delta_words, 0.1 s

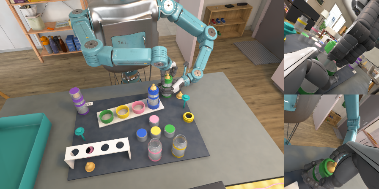R 104 601 689, 0 100 0, 64 0 77, 63, tips 15 8 125, 21 86 125, 4 86 125. L 62 665 694, -97 15 20, 20 0 98, 4, tips 16 -33 120, 21 -57 121, 5 -47 121. Base. Camera 734, -3 72 69, 100 5 0

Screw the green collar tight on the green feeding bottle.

R right 0 tipaway 0 close 6t500505500i501495500m500495500 L right 0 tipaway 0 close 4t504470487i499512496m500506497
